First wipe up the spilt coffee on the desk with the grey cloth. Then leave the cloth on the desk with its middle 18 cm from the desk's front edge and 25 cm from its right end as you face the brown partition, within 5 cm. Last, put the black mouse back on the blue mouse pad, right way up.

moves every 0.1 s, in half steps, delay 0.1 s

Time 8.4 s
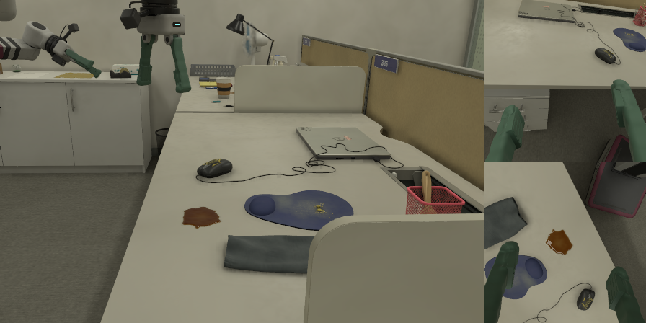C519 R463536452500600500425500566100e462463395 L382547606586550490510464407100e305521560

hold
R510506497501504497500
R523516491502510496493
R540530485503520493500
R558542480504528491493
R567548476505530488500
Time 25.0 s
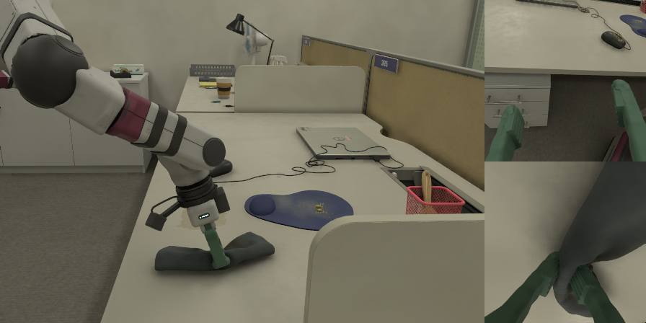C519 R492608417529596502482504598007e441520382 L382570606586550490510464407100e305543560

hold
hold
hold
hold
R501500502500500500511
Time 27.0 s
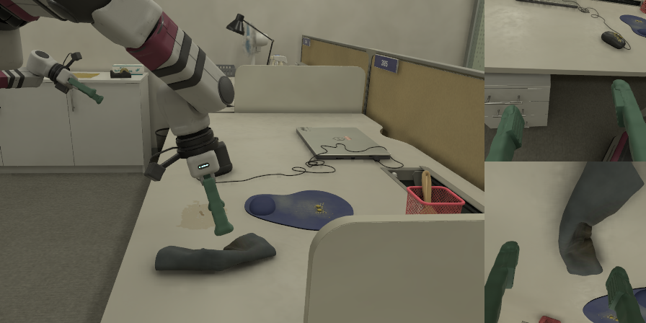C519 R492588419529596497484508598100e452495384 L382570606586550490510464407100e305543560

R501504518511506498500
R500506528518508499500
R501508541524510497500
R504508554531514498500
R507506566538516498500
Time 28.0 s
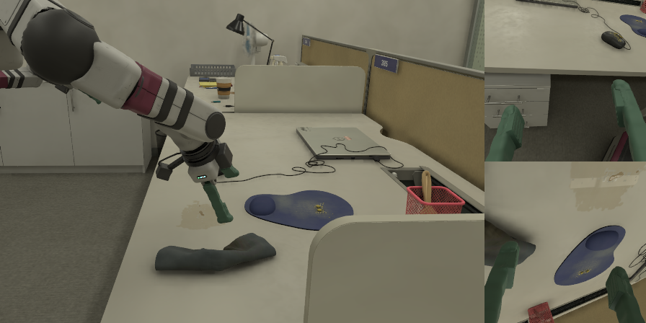C519 R496588449539580544511448585100e445513382 L382570606586550490510464407100e305543560

R533458594572538497500
R536448588578540498500
R539440577582544500500
R539436563584548501500
R540438548585550503500
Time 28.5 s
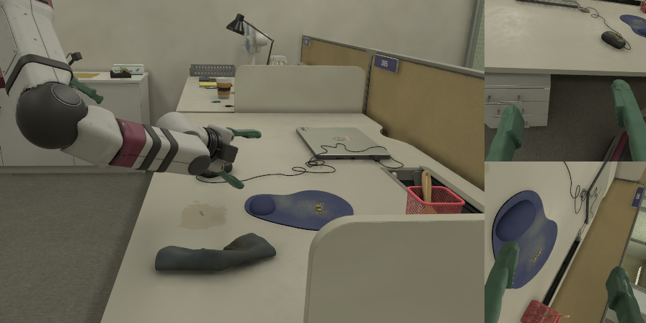C519 R506575473563537568532408521100e437535389 L382570606586550490510464407100e305543560

R538444536585552506500
R532454523587554509500
R526468508587558513500
R517482497584560516500
R510494485574564512500
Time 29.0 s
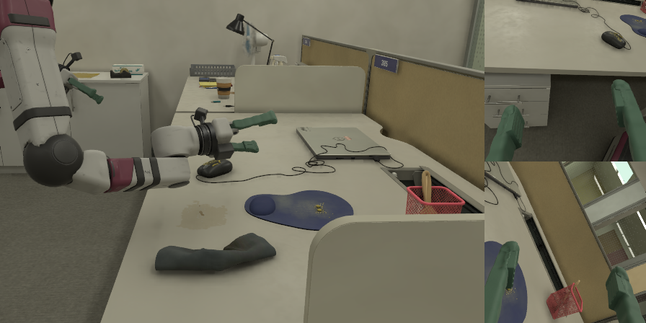C519 R515563479592498539527431433100e426558410 L382570606586550490510464407100e305543560

R504498475564568506500
R497506472568570509500
R495524484596562517500
R496548509621548524500
R494562534628538524500
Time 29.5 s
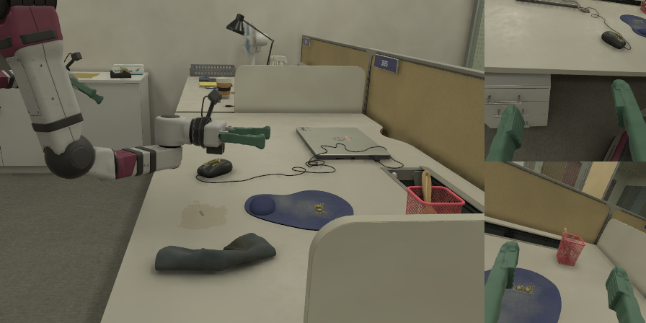C519 R515566475598506480479502402100e420566440 L382570606586550490510464407100e305543560

R489566553624534524500
R484566567618532526500
R475560580610534528500
R466554588602538530500
R457546593592538534500
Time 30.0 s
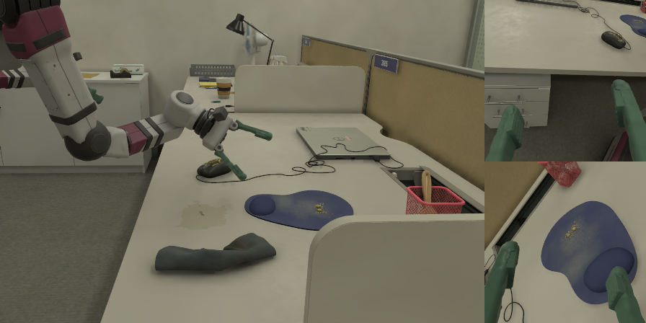C519 R510584492583554483444576466100e422563459 L382570606586550490510464407100e305543560

R452538596581536535500
R448530596573536536500
R445522591564534537500
R444514587555532537500
R445508579547528537500
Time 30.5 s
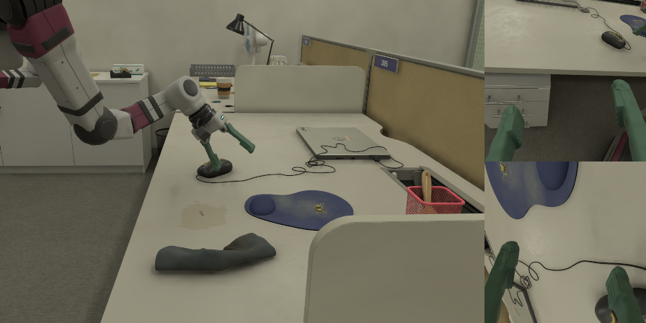C519 R496592518557582507423551539100e423559472 L382570606586550490510464407100e305543560

R445504572539526535500
R452498564532522530500
R457496553525518527500
R463496543519514524500
R471496533514510520500
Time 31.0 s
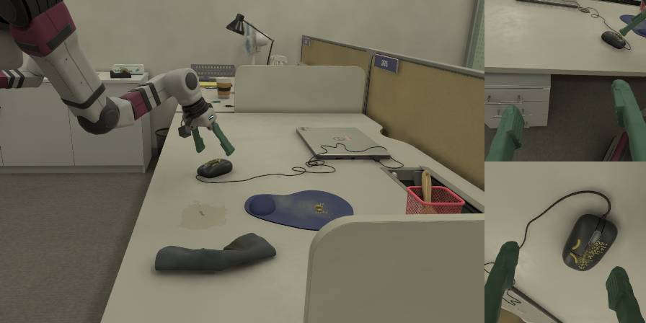C519 R483593536535590524426511566100e422555479 L382570606586550490510464407100e305543560

R478496522510506513500
R487498513507504508500
hold
hold
hold
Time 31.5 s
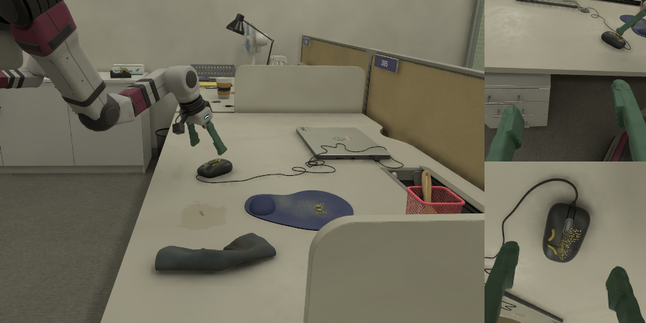C519 R479592540529591529429500570100e422554481 L382570606586550490510464407100e305543560

hold
R504510502
R507522508500500500494
R511530510
R513534511500500500490
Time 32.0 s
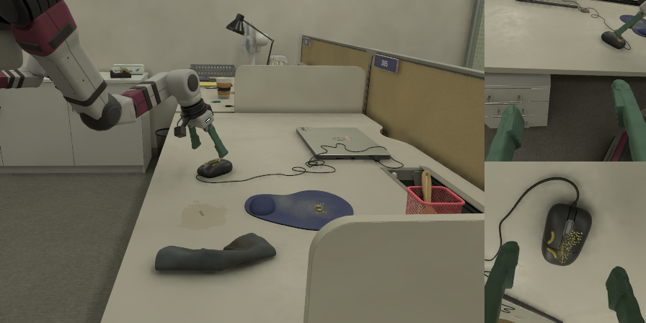C519 R480595542529591529429500570100e423554481 L382570606586550490510464407100e305543560

R513536511
R511536510500498500487
R511536510
R511534510
R510528508
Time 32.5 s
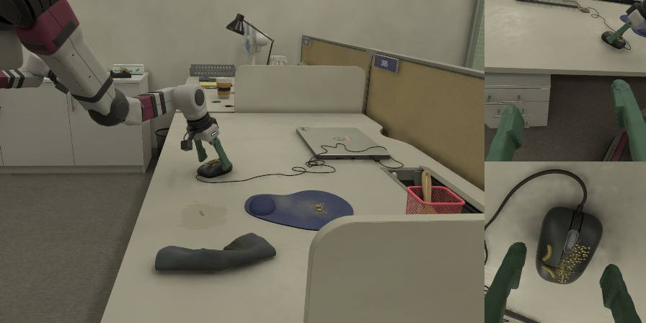C519 R483606544528592529428500569086e427551483 L382570606586550490510464407100e305543560

R506520506
R504508502
R500502500
hold
R500500500500500500468
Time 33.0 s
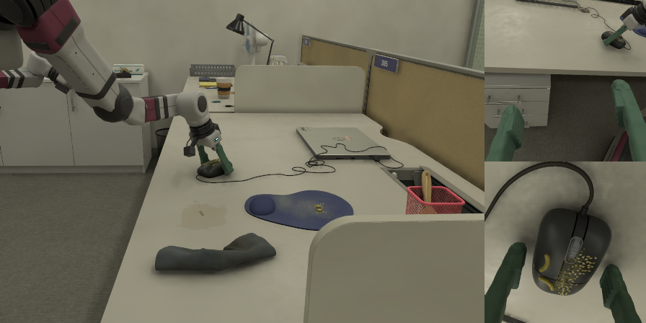C519 R484609546528591529428500569086e429550485 L382570606586550490510464407100e305543560

R500500500
hold
hold
hold
hold
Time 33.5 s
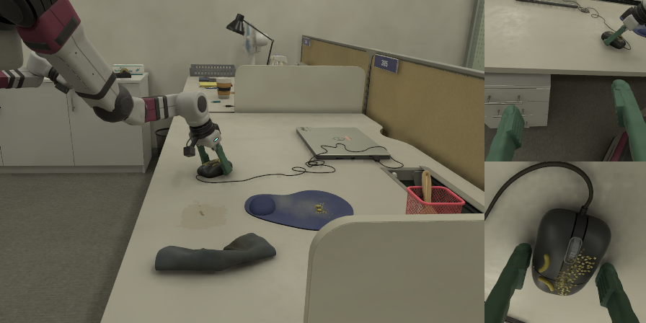C519 R484609546528591529428500569071e429550485 L382570606586550490510464407100e305543560

hold
hold
hold
hold
hold
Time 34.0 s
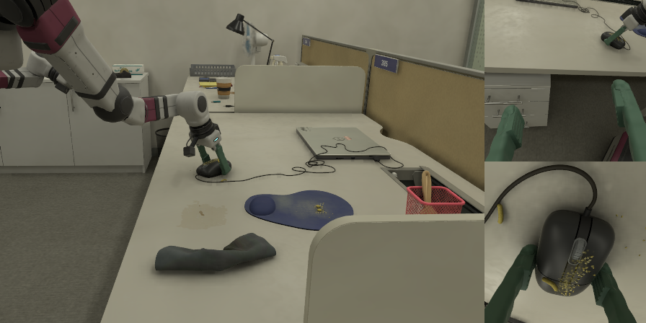C519 R484609546528591529428500569063e429550485 L382570606586550490510464407100e305543560

hold
hold
hold
hold
R502482496
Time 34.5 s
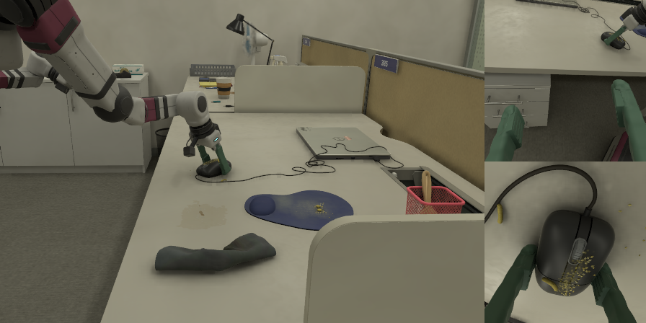C519 R484609546528591529428500569063e429550485 L382570606586550490510464407100e305543560

R509464492
R522448478
R536440462
R552458443
R565482429500502500500
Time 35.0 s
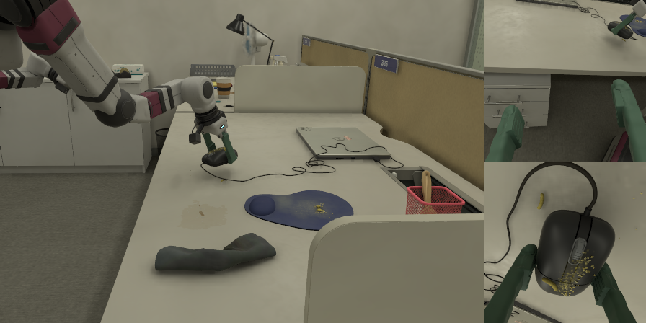C519 R490598540528591529428500569063e431551481 L382570606586550490510464407100e305543560

R572496425
R572498425
R571498423500502500500
R571498423
R569498424
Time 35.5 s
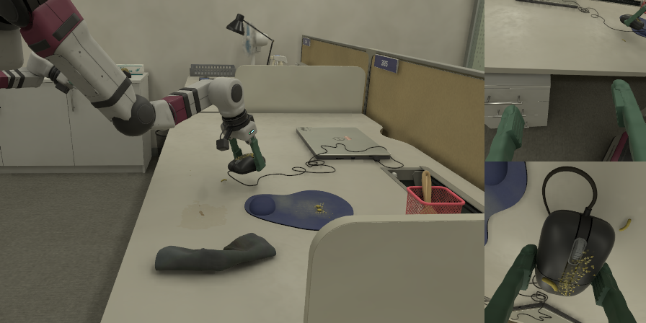C519 R509597519528591529429500571063e444552467 L382570606586550490510464407100e305543560

R569500424500502500500
R569500424
R570500426499502498500
R564504432
R555510440
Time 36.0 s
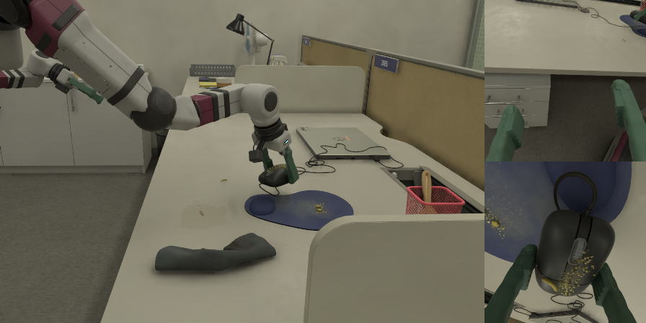C519 R529597498529591528430500571063e457546454 L382570606586550490510464407100e305543560

R538526459500502500500
R522542475
R512542488
R504532495499500498500
R501520497
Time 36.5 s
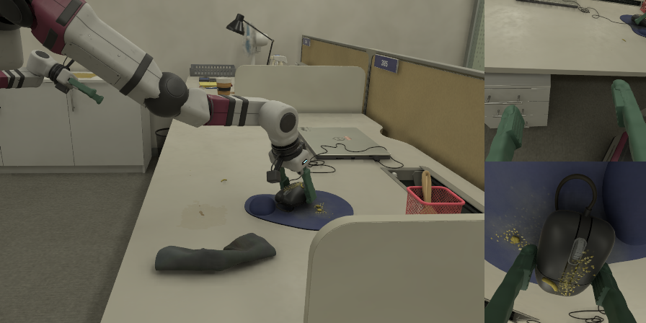C519 R536606490529591528431500572063e463539456 L382570606586550490510464407100e305543560

R499514498
hold
R498504501
hold
hold
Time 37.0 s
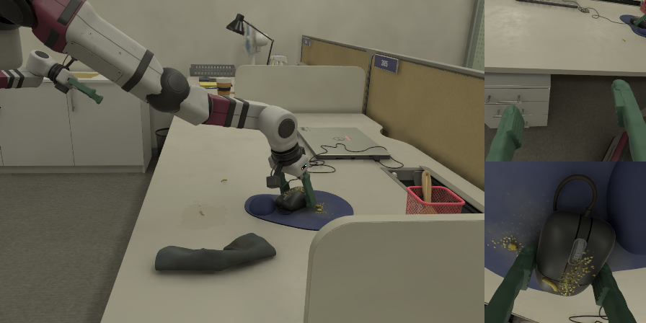C519 R537608489530591528431500572063e464538458 L382570606586550490510464407100e305543560

R500500500
hold
hold
hold
R500502500500500500519
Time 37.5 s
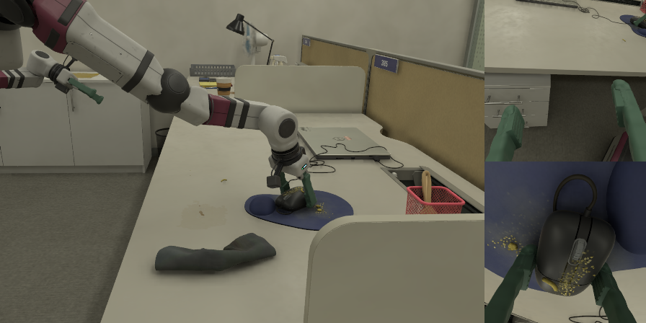C519 R537608489529591528430500572063e464538458 L382570606586550490510464407100e305543560

hold
hold
hold
hold
hold
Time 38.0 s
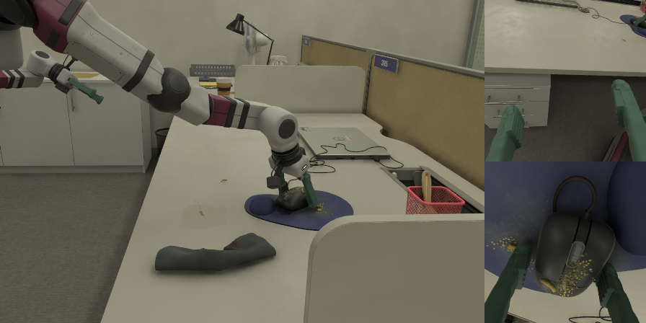C519 R537608489529591528431500572080e464538459 L382570606586550490510464407100e305543560

R500498500500500500503
R496490498
R491478493500500500505
R485460486
R478442483500500500506
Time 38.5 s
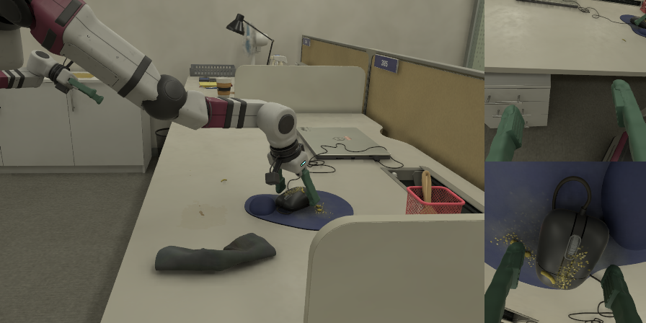C519 R535605489529591528431500572090e463541454 L382570606586550490510464407100e305543560

R467430484
R461424486501500502505
R459428490
R462438495
R470454497
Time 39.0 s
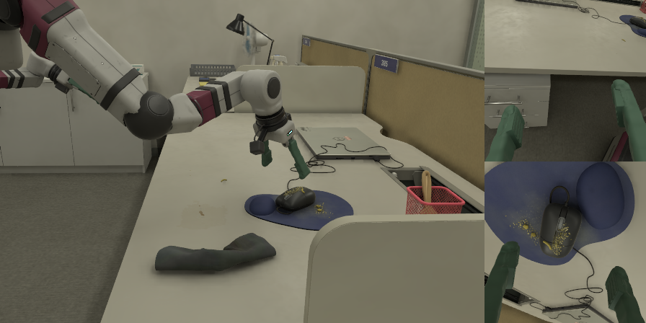C519 R526586485530591528431500572099e459546437 L382570606586550490510464407100e305543560

R482468497
R492484498
hold
R500500500500500500500
hold
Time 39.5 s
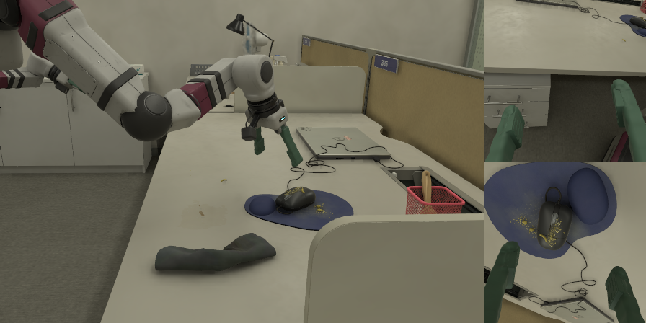C519 R522580484529591528431500572099e459545432 L382570606586550490510464407100e305543560

hold
hold
hold
hold
hold
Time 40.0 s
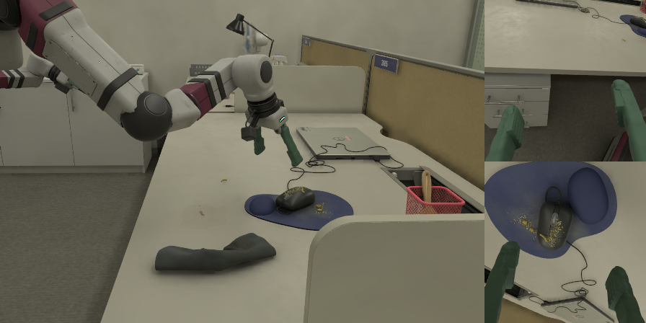C519 R522580484529591528431500572099e459545432 L382570606586550490510464407100e305543560

hold
hold
hold
hold
hold
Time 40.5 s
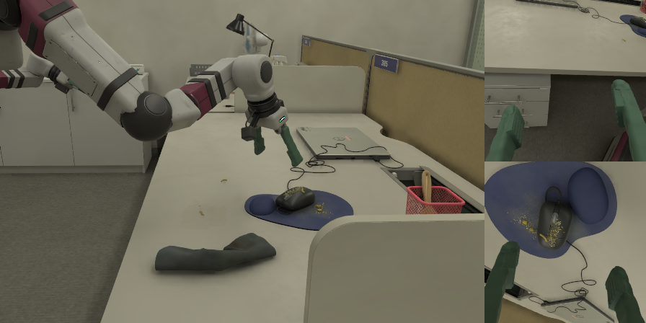C519 R522580484529591528431500572099e459545432 L382570606586550490510464407100e305543560

hold
hold
hold
hold
hold
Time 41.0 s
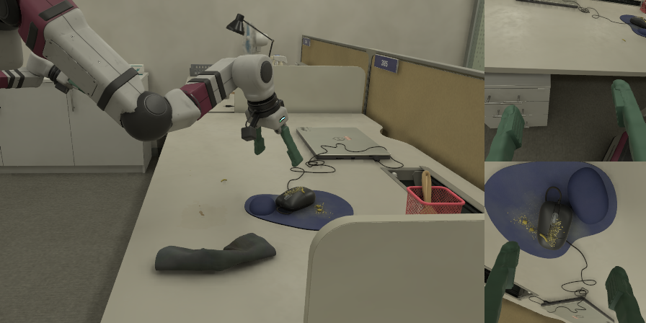C519 R522580484529591528431500572099e459545432 L382570606586550490510464407100e305543560

done
